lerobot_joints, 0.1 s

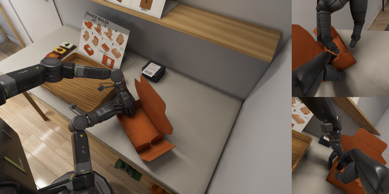R joints 25 -2 -61 99 -39 -73 67, 466 109 90, 53 13 -84, 85 -2 53, 31, tips 15 23 124, 21 70 125, 4 70 125, -13 71 122, -27 72 109. L joints 69 27 -84 57 112 -63 -78, 534 116 17, 0 0 -100, 9 100 0, 9, tips 15 -41 123, 21 -65 124, 4 -66 125, -13 -66 121, -27 -66 109. Torso joints 306. Base. Camera 267 -421 894, 38 49 -78, 80 -60 1
{"right_j1.pos": 24.6, "right_j2.pos": -2.2, "right_j3.pos": -61.3, "right_j4.pos": 98.6, "right_j5.pos": -39.1, "right_j6.pos": -73.0, "right_j7.pos": 66.8, "right_grip.pos": 32, "right_thumb_x.pos": 14.9, "right_thumb_y.pos": 23.4, "right_thumb_z.pos": 124.1, "right_index_x.pos": 20.8, "right_index_y.pos": 69.6, "right_index_z.pos": 125.2, "right_middle_x.pos": 3.6, "right_middle_y.pos": 69.5, "right_middle_z.pos": 125.2, "right_ring_x.pos": -12.8, "right_ring_y.pos": 70.8, "right_ring_z.pos": 121.7, "right_little_x.pos": -27.4, "right_little_y.pos": 72.2, "right_little_z.pos": 109.0, "left_j1.pos": 69.1, "left_j2.pos": 26.7, "left_j3.pos": -83.6, "left_j4.pos": 57.0, "left_j5.pos": 112.5, "left_j6.pos": -63.2, "left_j7.pos": -78.1, "left_grip.pos": 10, "left_thumb_x.pos": 14.9, "left_thumb_y.pos": -41.4, "left_thumb_z.pos": 123.3, "left_index_x.pos": 21.1, "left_index_y.pos": -65.4, "left_index_z.pos": 124.4, "left_middle_x.pos": 3.7, "left_middle_y.pos": -66.0, "left_middle_z.pos": 124.6, "left_ring_x.pos": -12.5, "left_ring_y.pos": -66.0, "left_ring_z.pos": 121.0, "left_little_x.pos": -26.9, "left_little_y.pos": -65.5, "left_little_z.pos": 108.8, "t1.pos": 306.0, "forward.pos": 0.0, "left.pos": 0.0, "turn_left.pos": 0.0}

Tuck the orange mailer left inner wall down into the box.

{"right_j1.pos": 24.3, "right_j2.pos": -1.7, "right_j3.pos": -61.2, "right_j4.pos": 97.3, "right_j5.pos": -39.6, "right_j6.pos": -71.5, "right_j7.pos": 68.0, "right_grip.pos": 33, "right_thumb_x.pos": 14.9, "right_thumb_y.pos": 24.1, "right_thumb_z.pos": 123.9, "right_index_x.pos": 20.8, "right_index_y.pos": 69.4, "right_index_z.pos": 125.2, "right_middle_x.pos": 3.6, "right_middle_y.pos": 69.6, "right_middle_z.pos": 125.1, "right_ring_x.pos": -12.8, "right_ring_y.pos": 70.8, "right_ring_z.pos": 121.7, "right_little_x.pos": -27.3, "right_little_y.pos": 72.2, "right_little_z.pos": 108.9, "left_j1.pos": 69.0, "left_j2.pos": 26.6, "left_j3.pos": -83.6, "left_j4.pos": 56.9, "left_j5.pos": 112.4, "left_j6.pos": -63.1, "left_j7.pos": -78.1, "left_grip.pos": 0, "left_thumb_x.pos": 14.9, "left_thumb_y.pos": -46.8, "left_thumb_z.pos": 121.4, "left_index_x.pos": 21.0, "left_index_y.pos": -63.2, "left_index_z.pos": 124.2, "left_middle_x.pos": 3.9, "left_middle_y.pos": -64.0, "left_middle_z.pos": 124.3, "left_ring_x.pos": -12.3, "left_ring_y.pos": -64.8, "left_ring_z.pos": 120.8, "left_little_x.pos": -26.8, "left_little_y.pos": -65.2, "left_little_z.pos": 108.8, "t1.pos": 305.9, "forward.pos": 0.0, "left.pos": 0.0, "turn_left.pos": 0.0}
